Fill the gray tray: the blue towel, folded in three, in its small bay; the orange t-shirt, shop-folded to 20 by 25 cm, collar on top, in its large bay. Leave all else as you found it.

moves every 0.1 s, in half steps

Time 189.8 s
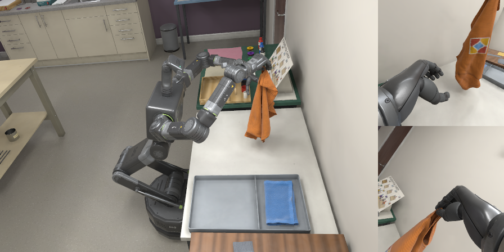C538 R569692606554571545554429545000t514541624i521550626m502547626r487547622l472549609e481723536 L566770669481564426413524543050t515486624i521421625m504421626r487420622l473418609e495754766

R503494497500472500500 L496522476491488524500
R502494495500474500500 L497522477491486524500
R503494497500474500500 L495522478491486524500
R503494497500472500500 L495522478490488522500
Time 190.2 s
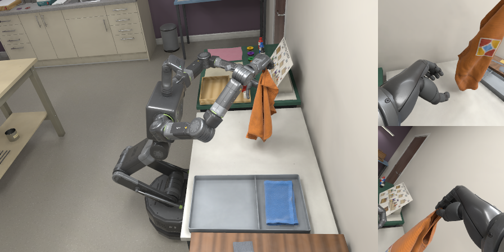C538 R569692606546571553547429553000t514541624i521550626m502547626r487547622l472549609e487727540 L566774665479557421407513535050t515486624i521421625m504421626r487420622l473418609e496754765

R503494497500474500500 L495522478490488522500
R503494497500478500500 L496518480491490519500
R501494497500484500500 L496512486493492514500
R497496499500490500500 L497504493497496508500
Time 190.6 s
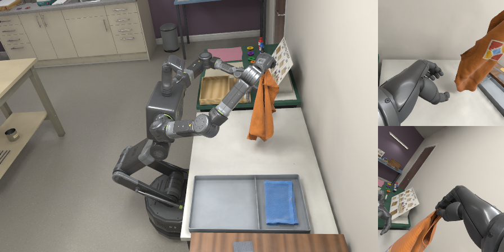C538 R570691605536571560537429560000t513541624i521550626m502547626r487547622l472549609e492727547 L565778661477548415404502527050t515486624i521421625m504421626r487420622l473418609e498754765

L497502497
hold
hold
hold
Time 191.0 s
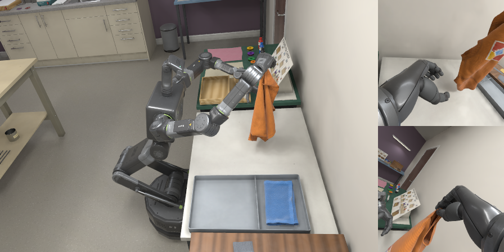C538 R570691606535571561535429561000t513541624i521550626m502548626r487547622l472549609e492726548 L565778661477547415403500526050t515486624i521421625m504421626r487420622l473418609e498754764

hold
hold
R497498497
hold
hold
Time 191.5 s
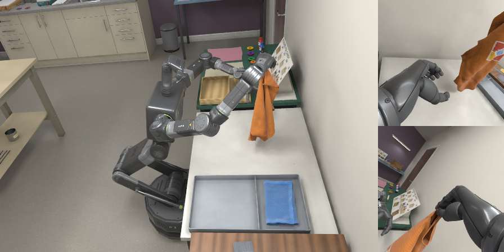C538 R570691605535571561536430561000t513541624i521550626m502548626r487547622l472549609e492726548 L565778661477547415403500526050t515486624i521421625m504421626r487420622l473418609e498754764

hold
hold
hold
hold
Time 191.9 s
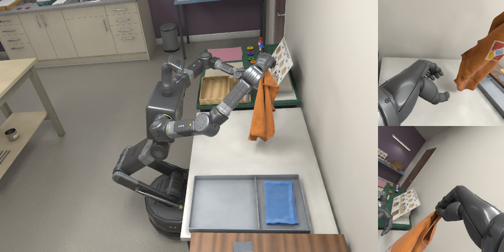C538 R570691605535571561536430561000t513541624i521550626m502548626r487547622l472549609e492726548 L565778661477547415403500526050t515486624i521421625m504421626r487420622l473418609e498754764

hold
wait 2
R492496501499496498500 L503498492500504500500
R488496503499492498500 L508500483500510500500
R483496505502488499500 L514502477502516499500
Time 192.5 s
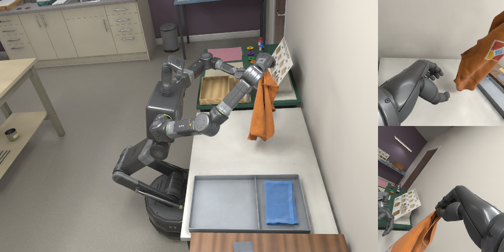C538 R570691606534571562534430562000t513541624i521550626m502547626r487547622l472549609e493726548 L566778660476547415404500528050t515486624i521421625m504421626r487420622l473418609e500755763

R478496505502484499500 L518502471500520500500
R475494507500482500500 L521502467500524500500e547514458
R473492507500482500500e506488515 L520502465499524498500
R473492509500482500500 L520500465499524498500
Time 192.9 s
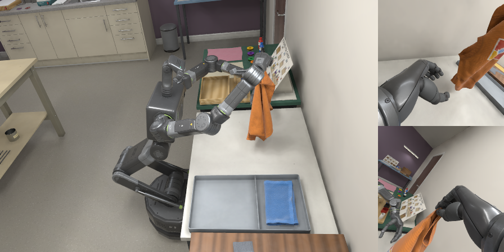C538 R565690607526571566527429565000t513541624i521550626m502548626r487547622l472549609e494726550 L570780654462547420410500543050t515486624i521421625m504421626r487420622l473418609e508758756

R473492507500482500500 L520500465499524498500e546532445
R473494507500480500500 L520504465500524500500e547540441
R475496508500480500500 L521506467500522500500e545538437
R476496510500482500500 L521502467500522500500e543530432
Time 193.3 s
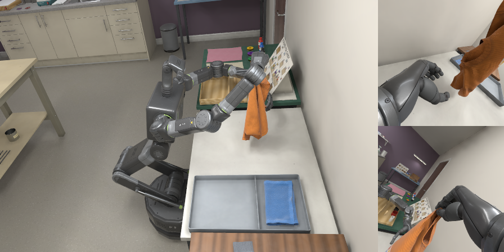C538 R561689609519571568519429568000t513541624i521550626m502548626r487547622l472549609e495725553 L573780648451547427417500556050t515486624i521421625m504421626r487420622l473418609e517764745

R473494509500482500500 L521502467500524500500e541526424
R473494507500482500500 L520504465500524500500e541518417
R475494507500482500500 L518504466500522500500e536510417
R479494507500486500500 L516500471500518500500e530504427
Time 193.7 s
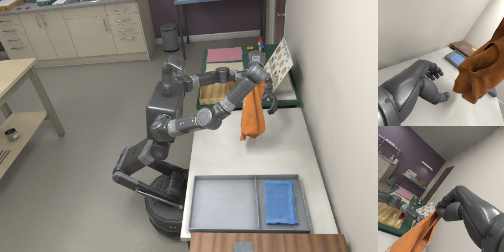C538 R556689611510571570510429570000t513541624i521550625m502548626r487547622l472549609e496724556 L578782641438547437428500570050t515486624i521421625m504421626r487420622l473418609e524768730

R483496507500488500500 L511498480502514499500e521502441
R489498505 L504500490e513504464
L500498496499502498500e504502483
hold
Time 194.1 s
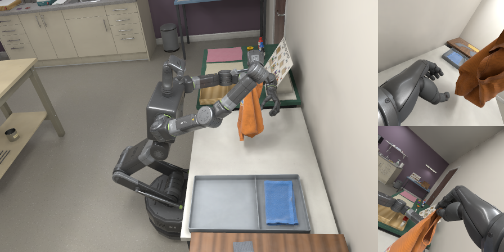C538 R554688612506571571506429570000t513541624i521550625m502548626r487547622l472549609e496723558 L580782639435547441433500574050t515486624i521421625m504421626r487420622l473418609e527768723

hold
hold
hold
hold
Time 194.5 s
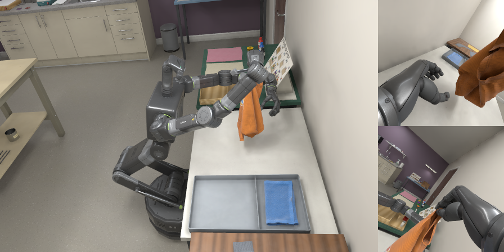C538 R554688612506571571506429570000t513541624i521550625m502548626r487547622l472549609e496723558 L580782639435547441433500574050t515486624i521421625m504421626r487420622l473418609e527768722

R496500500 L496496502
hold
hold
hold
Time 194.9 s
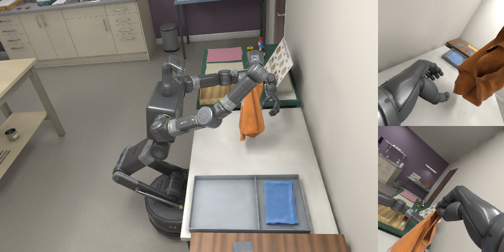C538 R554688612506571571506429570000t513541624i521550625m502548626r487547622l472549609e496723558 L579782639435547441433500574050t515486624i521421625m504421626r487420622l473418609e527768723

hold
hold
hold
hold
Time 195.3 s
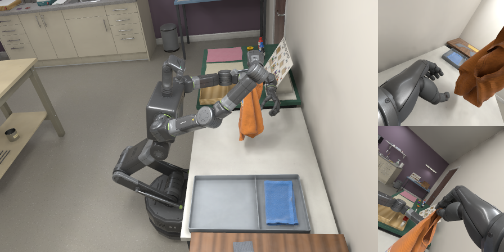C538 R554688612506571571506429570000t513541624i521550625m502548626r487547622l472549609e496723558 L579782639435547441433500574050t515486624i521421625m504421626r487420622l473418609e527768723

hold
hold
hold
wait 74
L489500500499498503500
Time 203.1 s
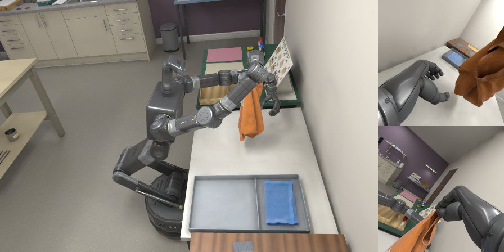C538 R554688612506571571506429570000t513541624i521550625m502548626r487547622l472549609e496723558 L579782639435547441433500574050t515486624i521421625m504421626r487420622l473418609e527768723

L478502500495496504500
L464504502491492508500e481538541
L454504504488488512500
L450504504486486513500
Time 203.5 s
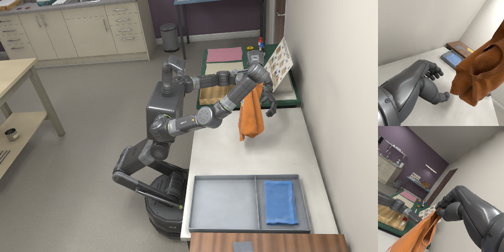C538 R554689612506571571506429570000t513541624i521550625m502548626r487547622l472549609e496723558 L574783639436541435429500571050t515486624i521421625m504421626r487420622l473418609e523774731

L448502505486486513500
L447504503486488513500
L447506503486488513500
L449506502486488513500
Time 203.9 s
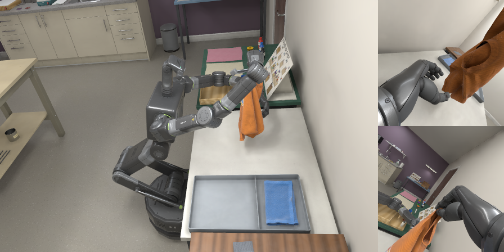C538 R554688612506571570506429570000t513541624i521550625m502548626r487547622l472549609e496723558 L565783639439530427424501565050t515486624i521421625m504421626r487420622l473418609e516780742

L451506502488488512500e464536537
L457502501489490509500
L468502501492492506500
L483498501495496504500
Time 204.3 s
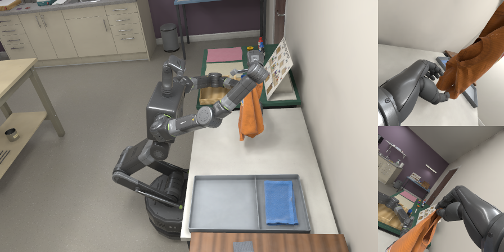C538 R554688612506571570506429570000t513541624i521550625m502548626r487547622l472549609e496723558 L556784640443519420418500558050t515486624i521421625m504421626r487420622l473418609e509785748

hold
hold
hold
hold
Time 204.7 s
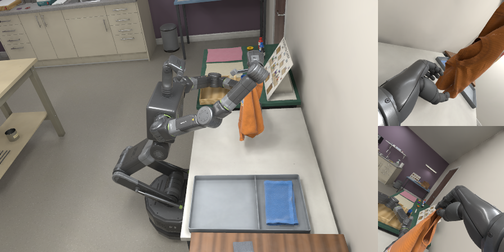C538 R554688612506571570506429570000t513541624i521550625m502548626r487547622l472549609e496723558 L555784639443517419418500557050t515486624i521421625m504421626r487420622l473418609e509785749

hold
R496498500 L497498499500504500500t500501500i500498500m500499500r500498500l500498500
L498498496498510501500t500503500i500497500m500497500r500497500l500497500
L499498494496516502500
L500498489495520504500
